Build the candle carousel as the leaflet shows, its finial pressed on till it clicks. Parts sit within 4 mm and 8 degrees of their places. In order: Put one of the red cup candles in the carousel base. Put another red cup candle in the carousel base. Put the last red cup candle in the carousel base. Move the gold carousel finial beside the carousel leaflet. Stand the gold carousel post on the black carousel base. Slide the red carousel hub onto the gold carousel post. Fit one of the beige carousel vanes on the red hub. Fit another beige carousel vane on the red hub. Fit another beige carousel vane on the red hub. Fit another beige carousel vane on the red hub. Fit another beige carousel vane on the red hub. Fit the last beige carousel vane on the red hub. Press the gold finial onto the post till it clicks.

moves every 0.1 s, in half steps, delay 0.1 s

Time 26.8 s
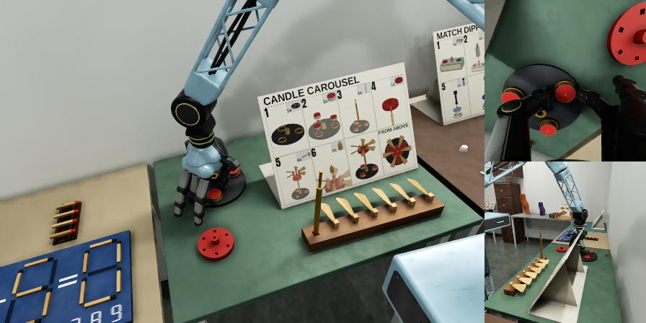C540 R467653404499600501439501421037t500469676i530595677m500529677r470606671e537496377

R500480500t500499500i500514492m500502500r500507495
R498466506t500504500i500530480m500496500r500517486
R495456514500502500500m500496500
R484460535504508504500
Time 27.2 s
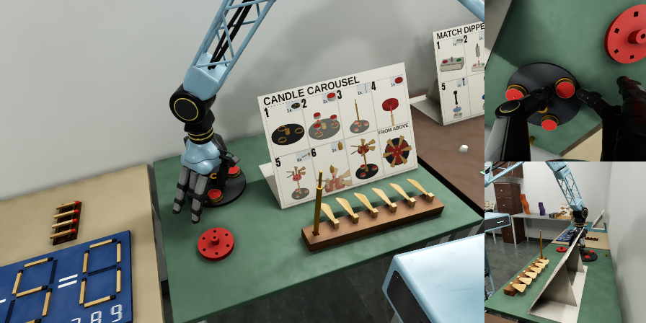C540 R467649405499600501439501421040t500467676i530606670m500531678r470610669e539494376

R470470560507516510500t500504500m500496500
R461488574507522514500t500504500
R459504580509524515500t500501500m500499500
R459512580511522515500t500505499i500498502m500493498r500504496
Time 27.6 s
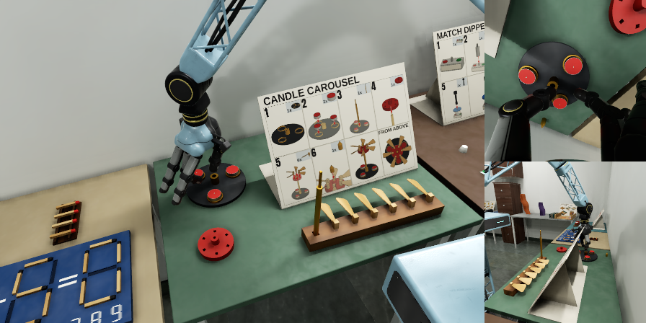C540 R461643416493600506431499428030t500472676i530624657m500526678r470619662e540493377

R457514576513522515500t500501500i500501500m500499500r500506495
R459512578513522515500t500502500i500500501m500498500
R457508576515522515500t500499501i500501499m500503502
R459504578515522513500t500501500m500500501
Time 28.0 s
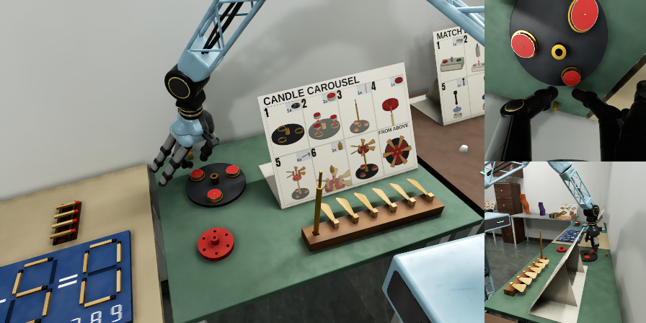C540 R451645436484597517419497442025t500475675i530625657m500523677r470623659e534502378

R459500574513520511500t500505499i500498502m500492498r500499501
R468500560509514509500t500500501i500504496m500499500r500501499
R479500541t500499500
R489498521504502502500i500504496r500501499
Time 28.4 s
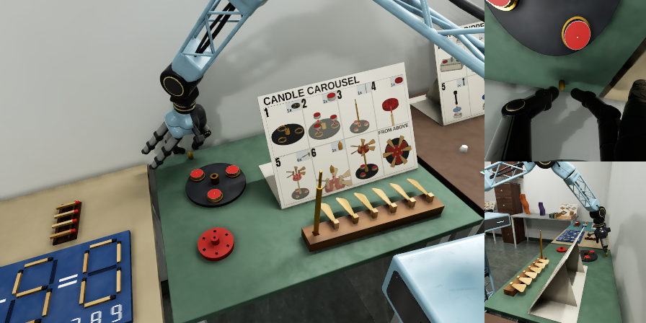C540 R443646450481595526412495452021t500476676i530622660m500520677r470624658e530509379

R496500508i500504496
Ri500503497
Ri500503497r500502498
hold
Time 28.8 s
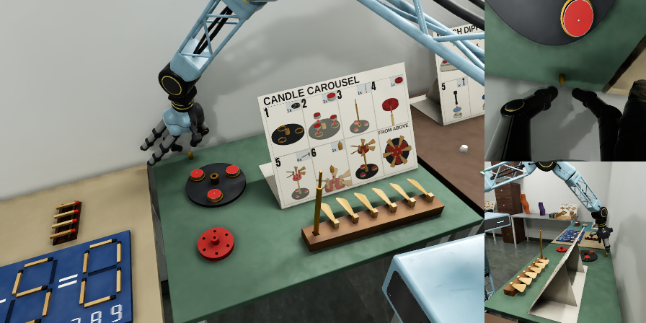C540 R442646452481594527412495453025t500474676i530622660m500523678r470623659e529510379

R502508500
R504518502
R504528504i500503497
R504530504i500504496m500499500r500502498
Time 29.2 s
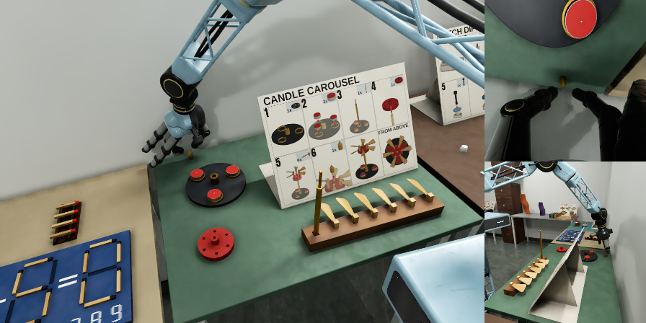C540 R443648452481594527412495453025t500474676i530621660m500523678r470623659e529511379

R504530502t500504500i500504496m500496500
R502528500t500507500m500493500
R500520500t500510500m500495500
R500510500t500504500m500495500
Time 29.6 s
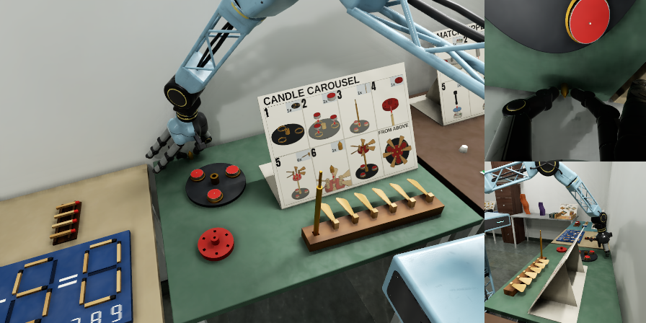C540 R443655453481594527412495453015t500479676i530620661m500518678r470622660e527516380

Rt500504500m500495500
R500502500t500504498i500504497m500490496r500502498
Rt500513495i500500499m500478490r500499501
Rt500520490i500496503m500468482r500495504
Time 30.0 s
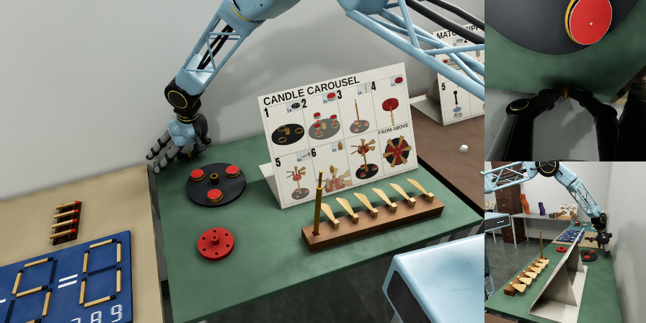C540 R443655453480594527412495453011t500481676i530621660m500516678r470621660e527516380

Rt500521490i500492506m500468483r500492506
R502490500t500521490i500492506m500468483r500491507
R502476498i500492506r500492506
R513458485500502500500i500492505r500492505
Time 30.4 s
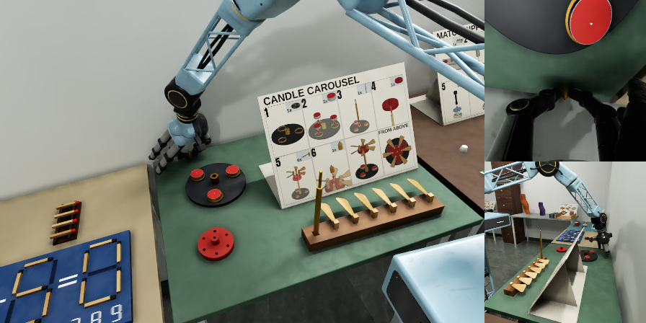C540 R443654453481594527412495453009t500483675i530614666m500515677r470614666e527516380

R528446464500506500500i500492505r500495503
R550448437500516500500i500492505r500496502
R569460414500528500500i500492505r500494503
R578474399500534498500i500492504
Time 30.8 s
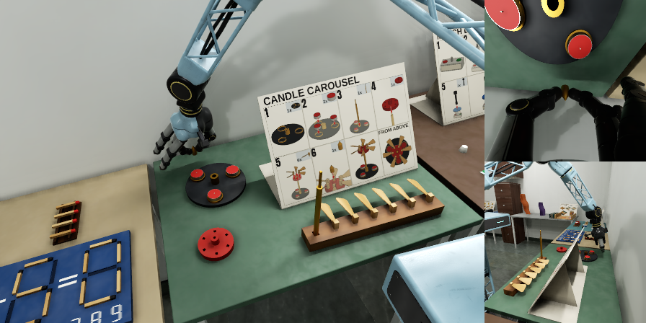C540 R453643440483594530407494464009t500483675i530603672m500515677r470605671e528496369

R581486395500536498500r500494503
R583496397498536498500r500494503
R585504397498538498500i500496502r500494503
R584512399498538496500
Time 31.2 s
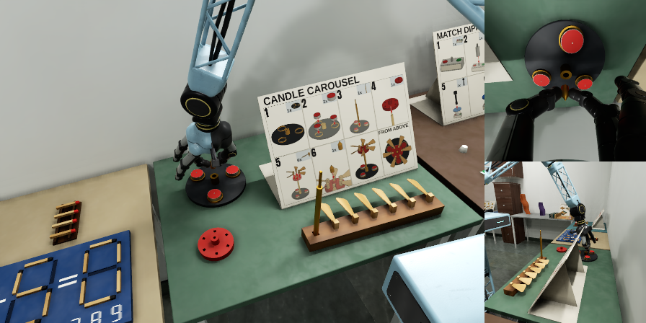C540 R471642418490594533401493490009t500483675i530597675m500515677r470598675e521481347

R580518401500536496500
R580522403500536496500
R582528401498538496500
R580534407498532498500
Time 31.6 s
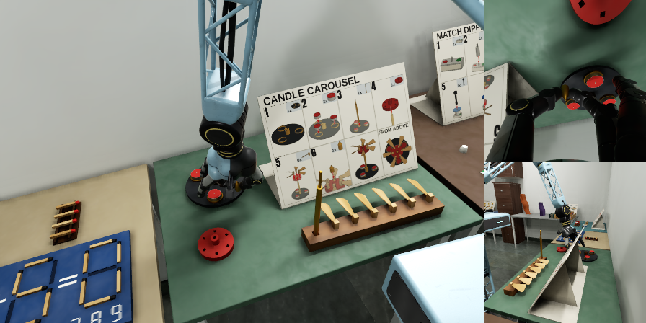C540 R489646396500594533402494517009t500483675i530595677m500515677r470596676e513478326

R573538418500526498500
R558534437500516496500
R537526460500508496500
R519516481
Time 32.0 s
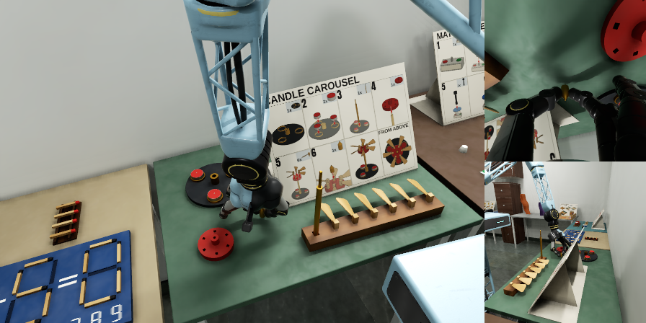C540 R500652383505594533405494530009t500483675i530594677m500515677r470596676e507481316

hold
hold
hold
R500502500
R500508500
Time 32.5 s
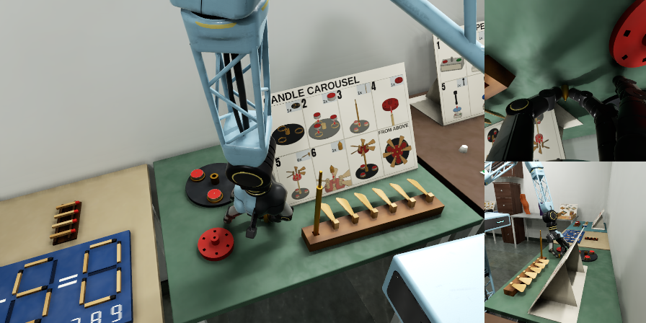C540 R502654382506594533405495530009t500483675i530594677m500515677r470596676e505482314

R500510500
R500510500
R500508500
R500498500
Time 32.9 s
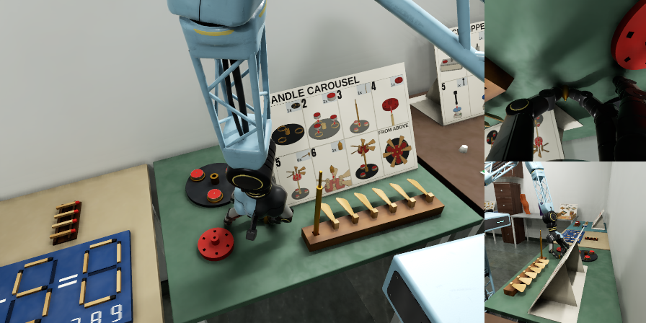C540 R502655382506594533405495530009t500483675i530594677m500515677r470596676e504484315

hold
hold
hold
hold
hold
